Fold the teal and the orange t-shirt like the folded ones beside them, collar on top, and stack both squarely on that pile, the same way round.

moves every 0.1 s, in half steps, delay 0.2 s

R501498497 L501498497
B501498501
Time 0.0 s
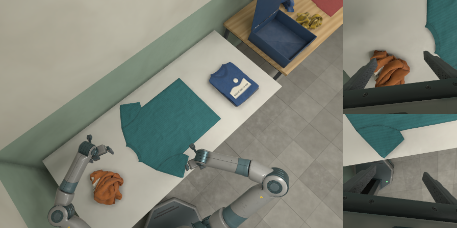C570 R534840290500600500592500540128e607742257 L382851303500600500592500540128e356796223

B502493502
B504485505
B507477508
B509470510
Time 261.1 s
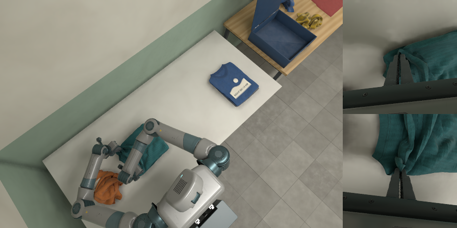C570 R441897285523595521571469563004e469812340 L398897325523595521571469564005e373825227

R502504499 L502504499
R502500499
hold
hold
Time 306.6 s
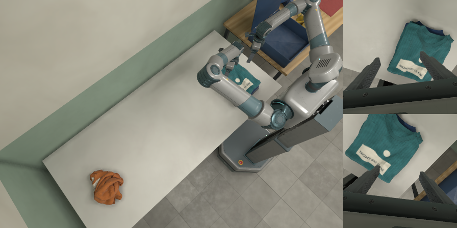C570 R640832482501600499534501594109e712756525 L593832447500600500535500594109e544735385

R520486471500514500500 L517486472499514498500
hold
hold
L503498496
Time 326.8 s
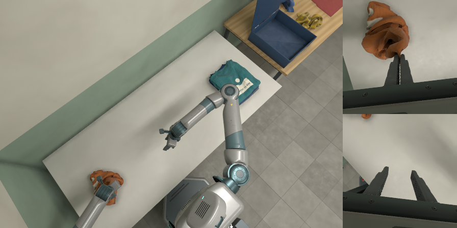C570 R485847323469595489517517597062e577772376 L404854254492599509574500567004e381766171

R505504509497486520500 L505386554509500509500
R503504505498486522500 L503388551512500509500
R503504501498486522500 L502390549516500512500e508448518
R502504499501488522500 L501390547520500512500e510448506
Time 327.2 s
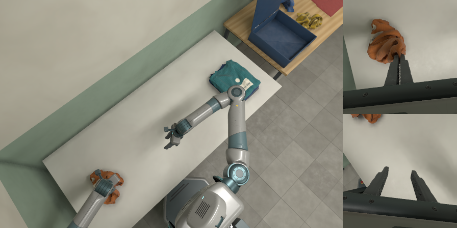C570 R486848325459590484506520598062e588776375 L405834265486598515574500567004e382757177

R501504497501488522500 L500388546523502512500
R501504497502488524500 L498388547526502513500
R501504497502488524500 L498388547527502512500
R501502497500490525500 L497388548528500514500
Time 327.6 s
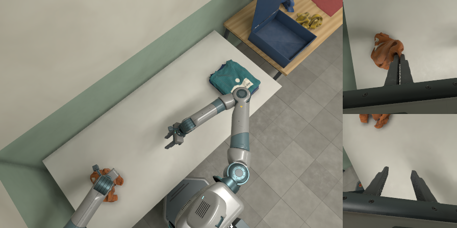C570 R486849325450584480496521598062e596780374 L405816273480595525575499567004e383749179

R500502496500490525500 L496388546528500514500
R498502496502490524500 L496390543528500514500e513466502
R500504496502488524500 L496388543528502514500e513464499
R498504496502488524500 L497390540528502514500e512466498
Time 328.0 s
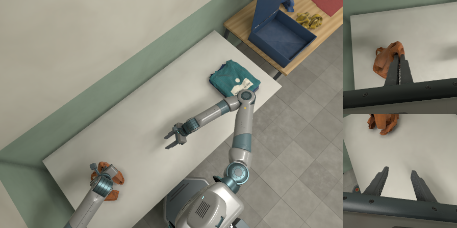C570 R485850325440576477487519597062e604784372 L404798281473588538575494566004e385743178

R498504496502490524500 L497390536528502514500e511472496
R498502496502490524500 L497392531527502515500e511474494
R501502497502490524500 L496392525526502513500e510478490
R500502496500490525500 L496392523526506513500e509482484
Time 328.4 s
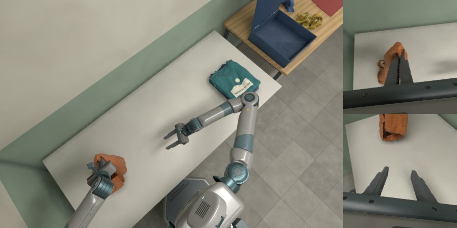C570 R485851325432568473479516596062e609787370 L403781288467579551576490564004e387737178

R500502496501492527500 L497394520527510512500e507490480
R498502496501494527500 L498394517527512512500e505494477
R498502496503494526500 L497396515526512513500e504496477
R500502496503494526500 L496400514525512512500e505496479
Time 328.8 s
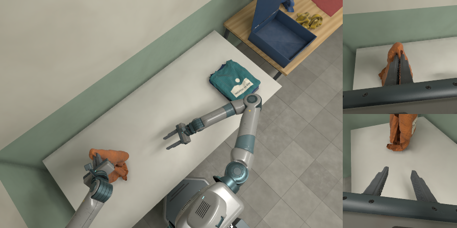C570 R485851325425558470471512595062e614789368 L402764292463568563579487560004e389734175

R500502496502494524500 L497406511523512512500
R500502496501494522500 L499414510522512511500
R498500496502496520500 L499424507519510510500
R498500496501496518500 L497434504516508509500
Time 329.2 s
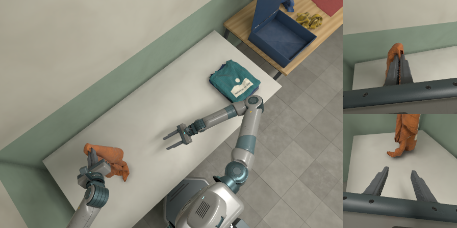C570 R484852324418547467466507594062e617791367 L402748295463557574584485553004e390733172

R498500496502498515500 L499442503516508507500
R499498498502498512500 L500452500513506507500
R502500495501498511500 L502462499509506504500
L502472499506504503500
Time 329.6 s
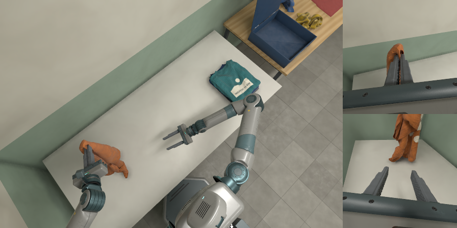C570 R484852324414538466464503593062e614787368 L401737296465548581587485547004e390733170

R501500497500498504500 L502480499505504502500
hold
R499498498 L501494497503500501500
hold
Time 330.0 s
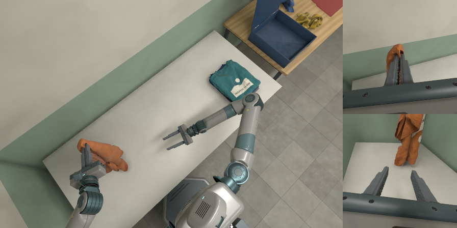C570 R484852324413534465463500593062e613786369 L401732296466544583588485544004e390734169

hold
hold
hold
hold
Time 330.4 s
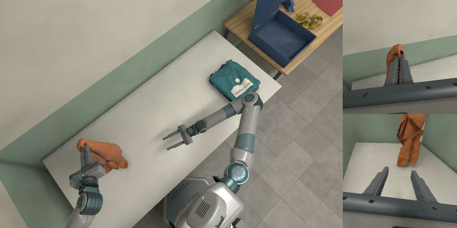C570 R484852324413534465462500593062e613786369 L401731296466543584588484544004e390734169

hold
R500498496 L500498496
hold
hold
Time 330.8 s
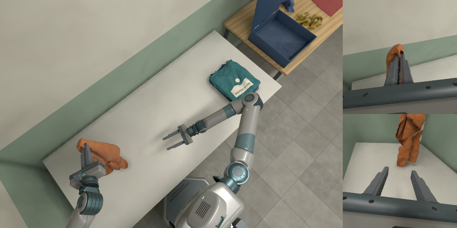C570 R484852324413534465462500593062e613786369 L401731296466543584588484544004e390734169

L503498496
hold
hold
hold
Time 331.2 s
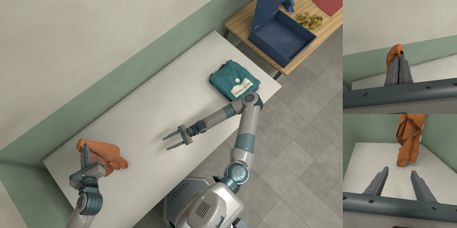C570 R484852324413534465462500593062e613786369 L401731296466543584588484544004e390734168

R501490497e496492502 L503488496e502488499
R501476497e496478502 L503474496e502474499
R501458497e496460502 L503456496e502458499
R501442497e496446502 L503442496e501450502
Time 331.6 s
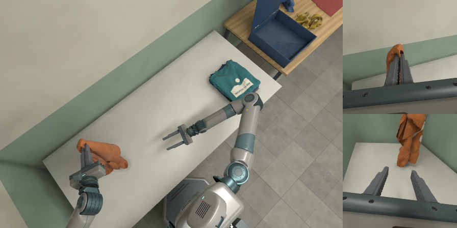C570 R484852324413534465462500593062e613786369 L401731296466543584588484544004e390734168

R501436497e498442501 L504436498e500446504
R501438497e496442502 L502438499e500446504
R501442497e496444502 L502442499e500448504
R501448497e495448503 L501446497e499452503
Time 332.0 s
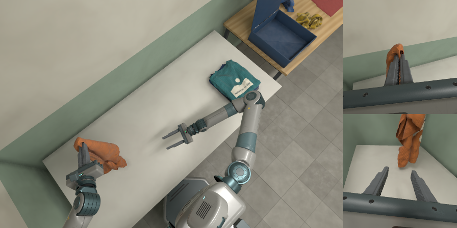C570 R484845324413534465462500593062e613779369 L401725296466543584588484544004e391726168

R501450497e495450503 L501450497e496454502
R501446497e495448503 L503446496e496450502
R501442497e495444503 L503442496e498446501
R501444497e495444503 L503442496e499446503
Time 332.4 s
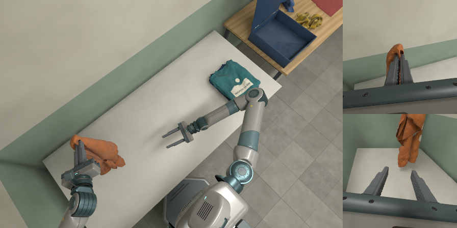C570 R484836324413534465463500593062e613770369 L401715296466543584588484544004e391718168

R501446497e495446503 L503446496e499448503
R500446496e495446503 L501446497e499448503
R501448497e494446501 L501446497e498448501
R501454497e490450503 L501454497e496450500
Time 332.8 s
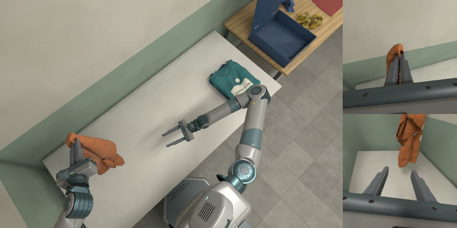C570 R484828324413534465462500593062e613762369 L401707296466543584588484544004e391709168

R501468497e490462503 L503468496e497464499
Re492482502
hold
R501496497
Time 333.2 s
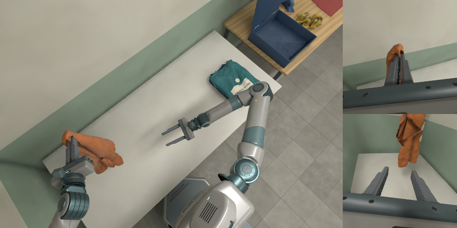C570 R484819324413534465462500593062e613754369 L401698296466543584588484544004e391701168

hold
hold
hold
hold
hold
